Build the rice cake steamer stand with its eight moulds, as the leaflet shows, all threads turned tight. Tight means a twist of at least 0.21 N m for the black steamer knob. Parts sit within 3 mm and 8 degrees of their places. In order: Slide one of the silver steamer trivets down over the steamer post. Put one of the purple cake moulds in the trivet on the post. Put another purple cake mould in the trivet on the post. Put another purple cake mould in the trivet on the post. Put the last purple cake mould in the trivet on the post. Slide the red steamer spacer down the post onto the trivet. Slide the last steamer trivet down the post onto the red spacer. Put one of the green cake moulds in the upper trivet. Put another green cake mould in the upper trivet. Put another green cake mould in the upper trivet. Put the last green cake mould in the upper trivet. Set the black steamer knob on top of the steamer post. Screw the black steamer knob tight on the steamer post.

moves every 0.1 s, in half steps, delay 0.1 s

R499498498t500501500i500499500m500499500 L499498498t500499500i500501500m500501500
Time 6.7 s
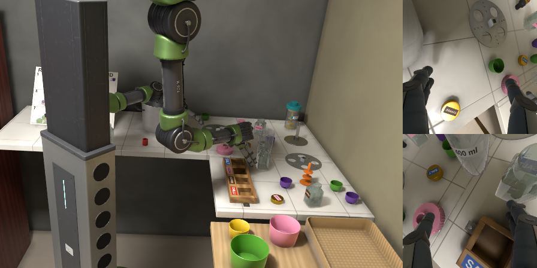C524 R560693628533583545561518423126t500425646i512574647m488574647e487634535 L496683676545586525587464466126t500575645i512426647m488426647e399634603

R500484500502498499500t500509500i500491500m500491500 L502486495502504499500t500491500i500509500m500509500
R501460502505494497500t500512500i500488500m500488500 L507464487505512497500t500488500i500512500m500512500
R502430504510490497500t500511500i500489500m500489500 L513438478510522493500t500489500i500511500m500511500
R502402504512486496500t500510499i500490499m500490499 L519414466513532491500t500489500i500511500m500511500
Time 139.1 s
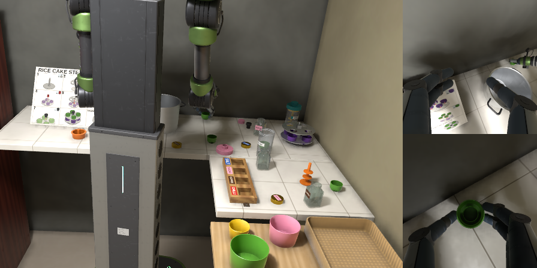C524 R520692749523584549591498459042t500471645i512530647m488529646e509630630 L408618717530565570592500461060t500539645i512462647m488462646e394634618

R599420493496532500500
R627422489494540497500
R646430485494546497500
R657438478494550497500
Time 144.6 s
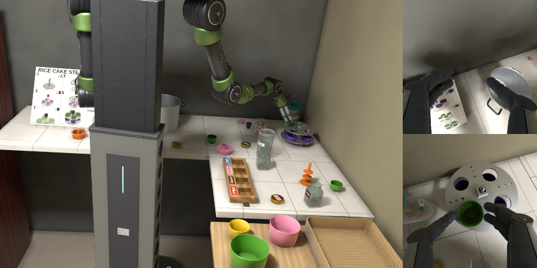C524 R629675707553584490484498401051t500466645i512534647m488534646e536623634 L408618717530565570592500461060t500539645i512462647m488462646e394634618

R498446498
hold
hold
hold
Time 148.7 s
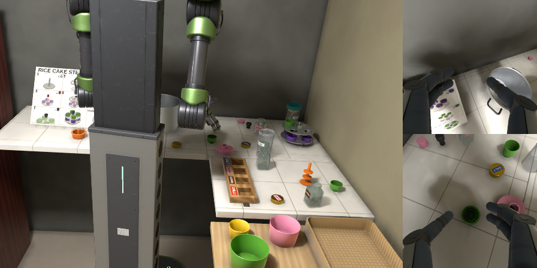C524 R527685675549584525548498412060t500461645i512538647m488537646e501624561 L408618716530565570592500461060t500539645i512462647m488462646e394634618

R498578498
R500564498
R500540498
R500520498
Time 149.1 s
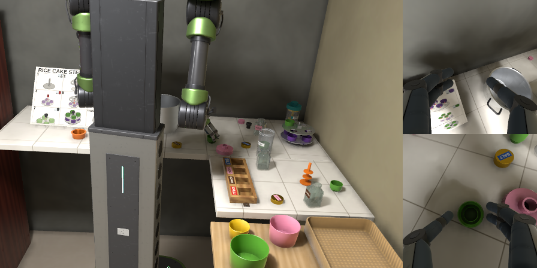C524 R527696675549584525548498412060t500461645i512538647m488537646e501625563 L408618717530565570592500461060t500539645i512462647m488462646e394634618

hold
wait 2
Rt500504500i500496500m500496500
Rt500511500i500489500m500489500
Rt500504500i500497500m500497500
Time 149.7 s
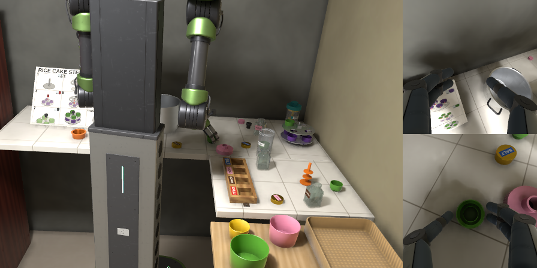C524 R527697675548584525548498412057t500463645i512536647m488536646e501625563 L408618717530565570592500461060t500539645i512462647m488462646e394634618

Rt500502500i500498500m500498500
Rt500501500i500499500m500499500
Rt500506499i500495499m500495499
Rt500503500i500496500m500497500
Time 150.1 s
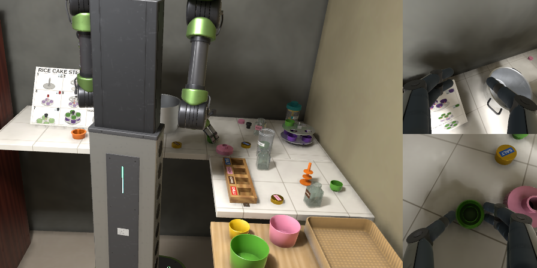C524 R527697675548584525548498412046t500468645i512531647m488531646e501625563 L408618717530565570592500461060t500539645i512462647m488462646e394634618

R500496498t500501500i500499500m500499500
R498476500t500504499i500496499m500497499
R496452504500498500500t500509498i500493498m500494499
R485426515500490500500t500511497i500492498m500492498
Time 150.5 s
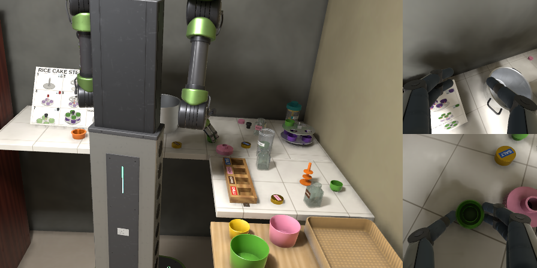C524 R526694676548584525548498412043t500470645i512530646m488529646e501625563 L408618717530565570592500461060t500539645i512462647m488462646e394634618

R469408527500482500500t500511498i500491499m500492499
R450394548500472500500
R434386562500466500500i500491498m500492499
R423380573500460500500
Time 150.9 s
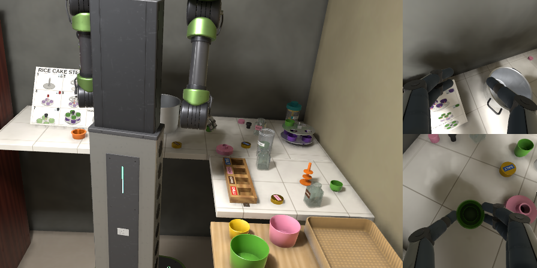C524 R520678682545584531559498419041t500471645i512529647m488529646e504626564 L408618716530564570592500461060t500539645i512462647m488462646e394634618

R417378579500456502500
R414376581500454502500
R414378583500454502500
R416388581500454500500
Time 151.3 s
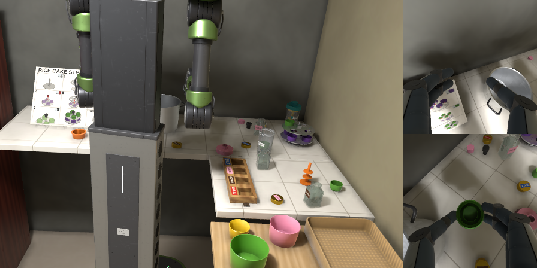C524 R507659695536584540576498435041t500471645i512529646m488529646e506630577 L408618717530565570592500461060t500539645i512462647m488462646e394634618

R416404581500456500500
R421430575500458500500
R427456570500460500500
R441478557500466502500
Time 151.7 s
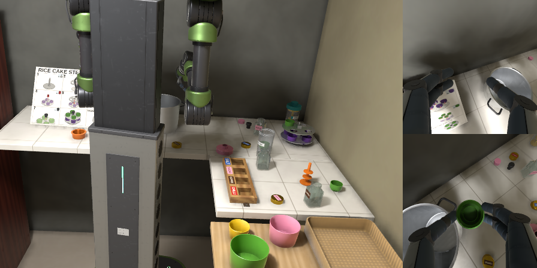C524 R494647708526584548589498455041t500471645i512529646m488529646e505634595 L408618717530565570592500461060t500539645i512462647m488462646e394634618

R454490544500474502500
R472496526500484502500
hold
hold
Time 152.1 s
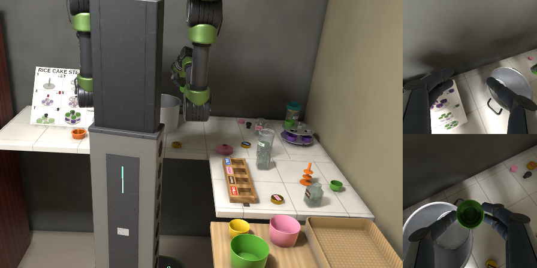C524 R487646714520584550594498466041t500471645i512529646m488529646e504634602 L407618717530565570592500461060t500539645i512462647m488462646e394634618

hold
R500498498
hold
B501500498
B502499492
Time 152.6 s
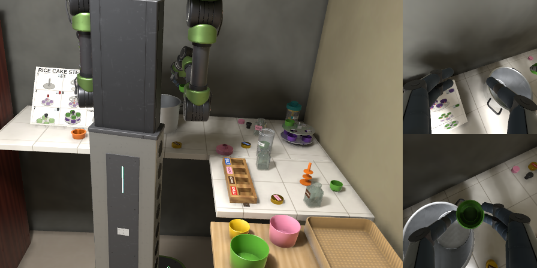C524 R487645714520584550594499466041t500471645i512529646m488529646e504634602 L408618717530565570592500461060t500539645i512462647m488462646e394634618

B505497482
B507495472
B510494463
B512493455
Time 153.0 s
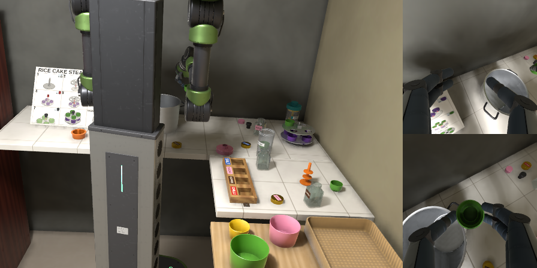C524 R498645713523584549591498459041t500471645i512529646m488529646e507634601 L419618722535564568589500454060t500539645i512462647m488462646e398634625

B514492447
B516490439
B518489433
B519488427
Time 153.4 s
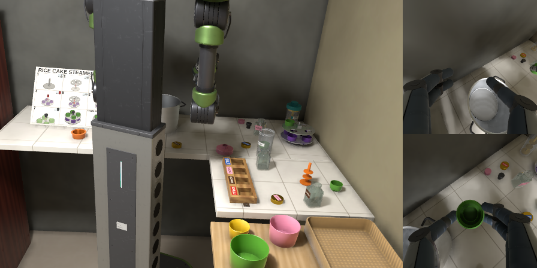C524 R523645709531584544583498444041t500471645i512529646m488529646e513634596 L447618731546565561580500440060t500539645i512462647m488462646e410634638

B519487423
B520486419
B522486416
B522486415
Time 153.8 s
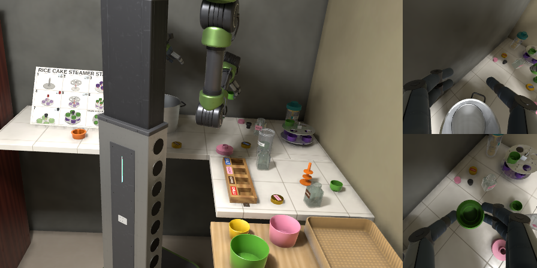C524 R556645695540584536568499426041t500471645i512529646m488529646e520634588 L486618734559565549564500423060t500539645i512462647m488462646e429634653

B522486415
B521486416
B521486418
B520487422
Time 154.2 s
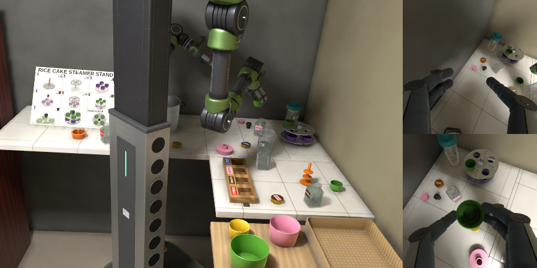C524 R586646674548584525548499412041t500471645i512529646m488529646e525634578 L528618728569565533543500410060t500539645i512462647m488462646e453634663

B519488426
B518489431
B516489437
B515491444
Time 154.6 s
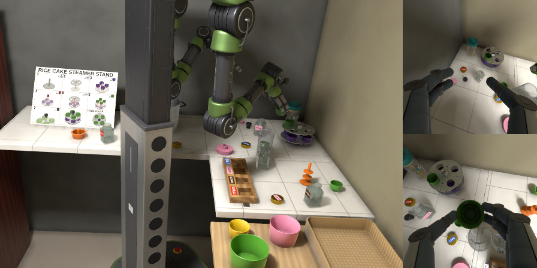C524 R606646650552584515529499404041t500471645i512529646m488529646e527634569 L560618715574565518524500403060t500539645i512462647m488462646e473634667

B512492452
B510494460
B508495469
B506497479
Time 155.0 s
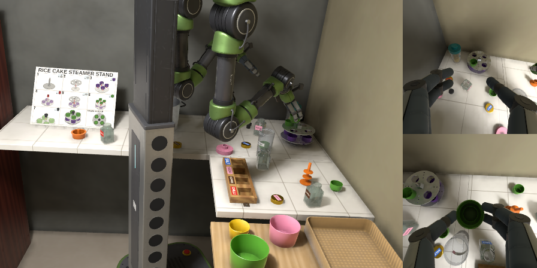C524 R616646634553584508517499402041t500471645i512529646m488529646e527634564 L578618704576565509512500401060t500539645i512462647m488462646e486634667

B503498489
hold
hold
hold
